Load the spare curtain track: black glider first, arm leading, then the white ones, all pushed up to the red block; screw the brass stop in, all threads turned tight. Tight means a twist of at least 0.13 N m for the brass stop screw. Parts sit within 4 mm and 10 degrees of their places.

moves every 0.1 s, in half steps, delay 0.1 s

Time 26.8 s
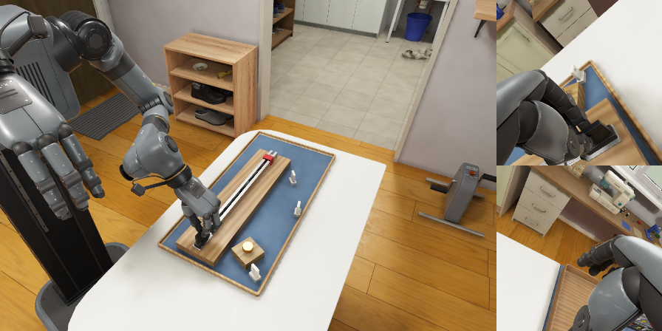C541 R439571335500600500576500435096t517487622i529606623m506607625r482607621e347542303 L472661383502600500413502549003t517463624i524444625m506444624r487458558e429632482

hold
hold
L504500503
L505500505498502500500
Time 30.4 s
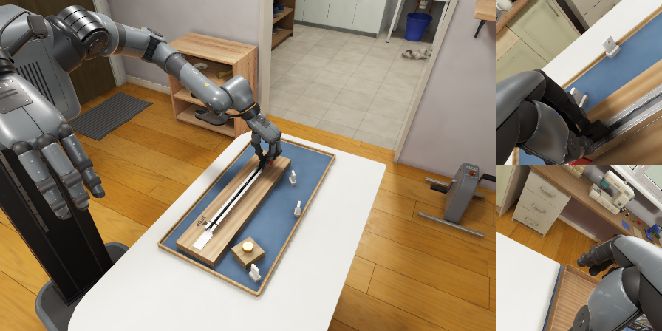C541 R439571335500600500576500435096t517487622i529606623m506607625r482607621e347542303 L514662453501600498413502549011t516467624i525440625m506440625r487458558e421600522

hold
Lt500501499i500498499r500501505
R500500500 Lr500501504
hold
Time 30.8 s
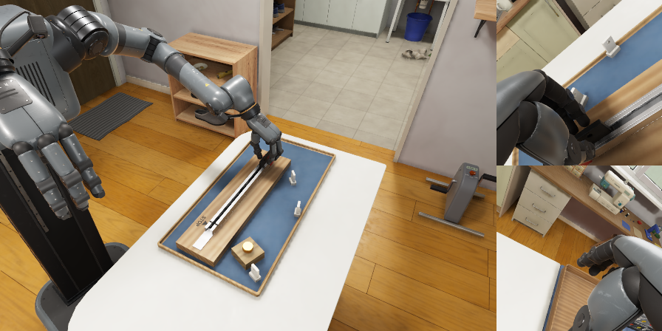C541 R439571335500600500576500435096t517487622i529606623m506607625r482607621e347542303 L514662453501600498413502549018t516471624i525436625m506436625r487459564e421600522

Lr500500502
hold
Lr500500501
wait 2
L501482496
L506464489500498500500
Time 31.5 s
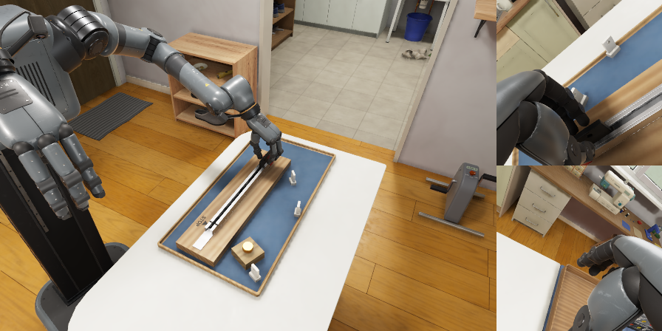C541 R439571335500600500576500435096t517487622i529606623m506607625r482607621e347542303 L514661453501600498413502549018t517470623i525436624m506436625r487460567e421600522

L520464461500494498500
L534476432498488498500
L543488415498486498500
L546498410498486498500
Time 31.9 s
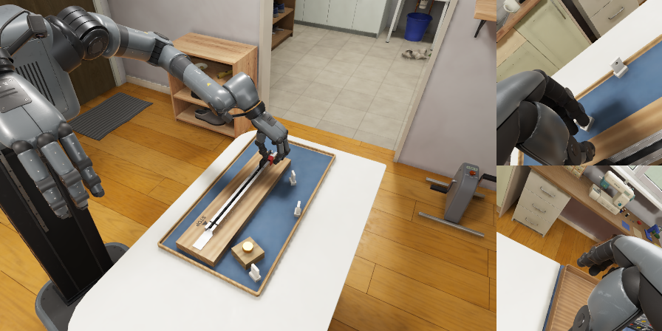C541 R439571335500600500576500435096t517487622i529606623m506607625r482607621e347542303 L520655441503600498410503543018t517470623i525436624m506436625r487460567e431604515

L546500408499486496500
L544500409499486496500
L542500409499486496500
L541504413498486498500
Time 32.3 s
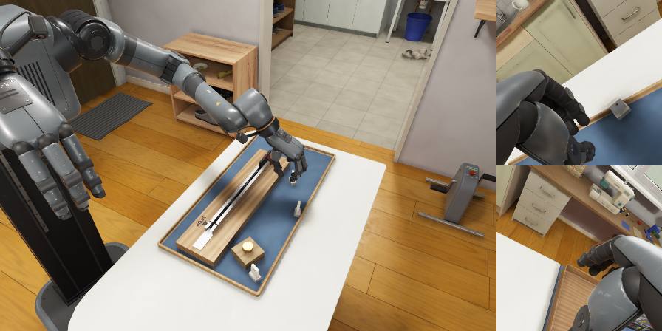C541 R439571335500600500576500435096t517487622i529606623m506607625r482607621e347542303 L530655421505600498406506533018t517470623i525436624m506436625r487460567e444612499

L535514430498488498500
L523526453500492498500
L510534475500496498500
L503534492
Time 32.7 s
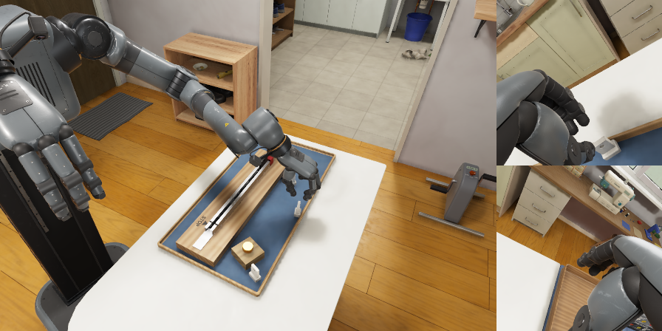C541 R439571335500600500576500435096t517487622i529606623m506607625r482607621e347542303 L536659410506600498404507527018t517470623i525436624m506436625r487460567e449617486

L500522500
hold
L500500500
hold
L500500500
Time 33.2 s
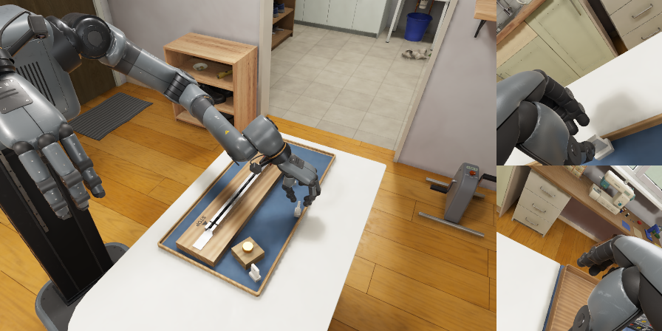C541 R439571335500600500576500435096t517487622i529606623m506607625r482607621e347542303 L536662410507600498404507527018t517470623i525436624m506436625r487460567e449618486

L500508500
L500518502
L500522502
L500522500
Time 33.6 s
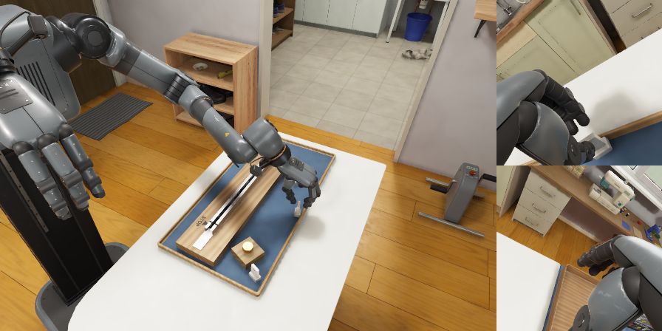C541 R439571335500600500576500435096t517487622i529606623m506607625r482607621e347542303 L536665410507600498404507527018t517470623i525436624m506436625r487460567e448618486

L498520500
L500518500
L500512500
hold
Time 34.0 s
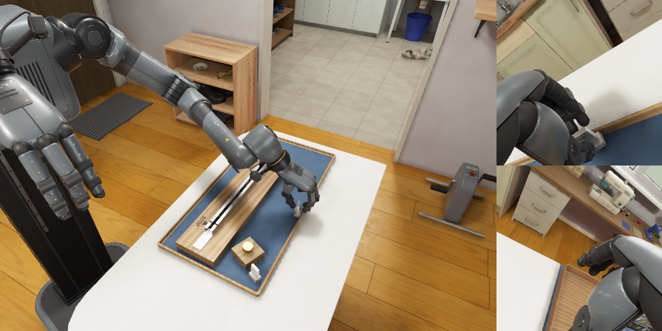C541 R439571335500600500576500435096t517487622i529606623m506607625r482607621e347542303 L536669410507600498404507527018t517470623i525436624m506436625r487460567e447620485

hold
Lt500498500i500502500m500503500
Lt500496500i500504500m500505500
Lm500505500
Lt500497500i500504500m500505500
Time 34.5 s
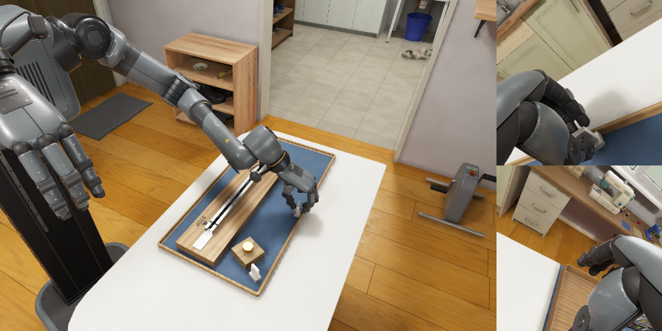C541 R439571335500600500576500435096t517487622i529606623m506607625r482607621e347542303 L536669410507600498404507527011t517467623i525439624m506440625r487460567e447620484

Lt500497500i500504500m500505500
Lt500497500i500504500m500505499
Lt500497500i500504500m500506499
Lt500501500i500504500m500501500
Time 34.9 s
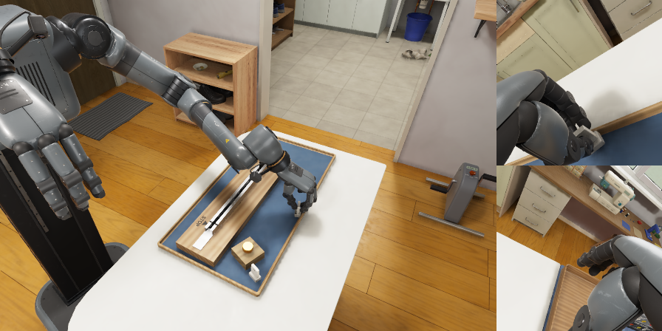C541 R439571335500600500576500435096t517487622i529606623m506607625r482607621e347542303 L536669410507600498404507527005t517465623i524442624m506445625r487460567e447620484

Li500505500
Lt500496499i500501499m500501499
Lt501491498i500501499m500504498r500500497
Li500500499
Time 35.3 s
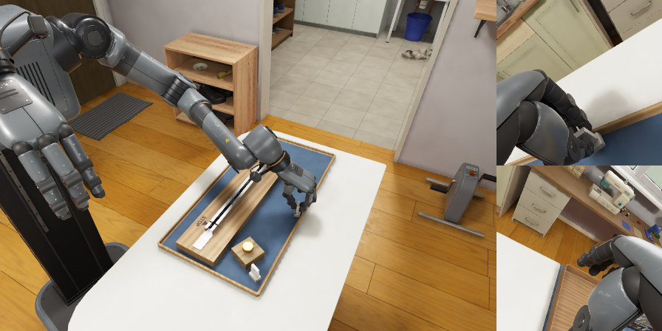C541 R439571335500600500576500435096t517487622i529606623m506607625r482607621e347542303 L536669410507600498404507527004t517465623i524444624m506446625r487460566e447620485

Li500502499r500500497
Li500503499r500500497
Lt501494499r500500497
Lr500500497
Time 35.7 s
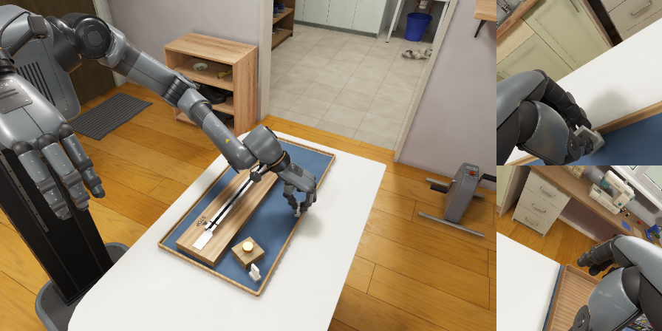C541 R439571335500600500576500435096t517487622i529606623m506607625r482607621e347542303 L536669410507600498404507527003t517464623i524444624m506446625r487460562e447620485

hold
L500496500t500494498r500499498
L500478500
L500456500e512484512
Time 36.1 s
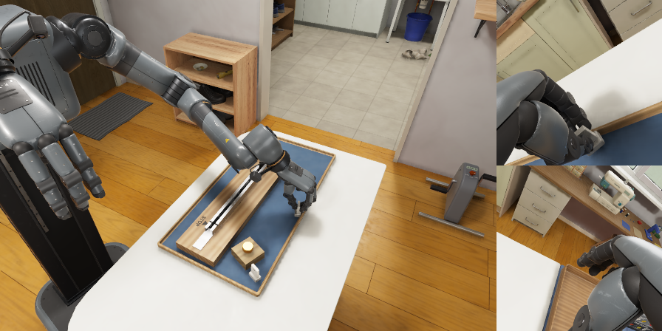C541 R439571335500600500576500435096t517487622i529606623m506607625r482607621e347542303 L536667410507600498404507527003t517464624i524444624m506446625r487459559e447619485

L496432499r500499499e516476516
L487420494500502500500
L456436481500508500500
L426464469500514500500
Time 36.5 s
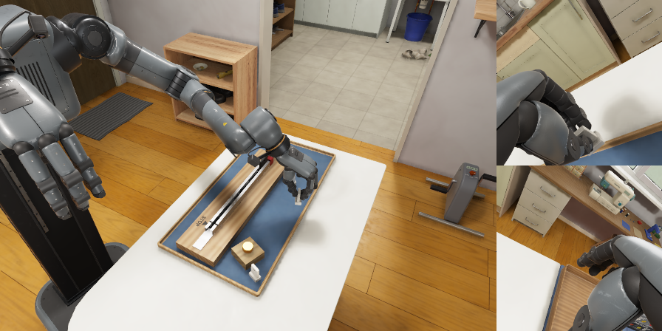C541 R439571335500600500576500435096t517487622i529606623m506607625r482607621e347542303 L534654409507600498404508528003t517464623i524444624m506446625r487458559e450616488

L409484462500516500500
L401494459500516500500
L399502459500516502500
L399502457500518502500e482510510
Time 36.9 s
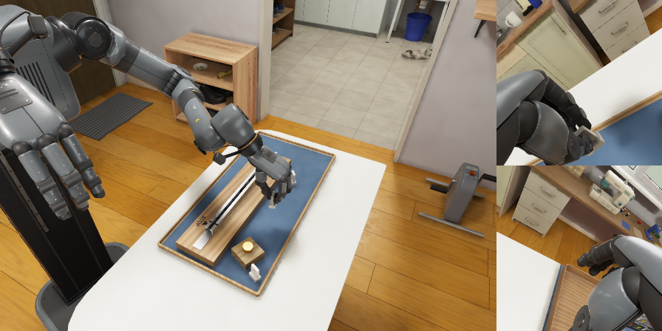C541 R439571335500600500576500435096t517487622i529606623m506607625r482607621e347542303 L511651399507600497409508541003t517464623i524444624m506446625r487458558e444618492

L401500457500518500500
L399500459500516500500
L399500457500516502500
L401500457500516502500
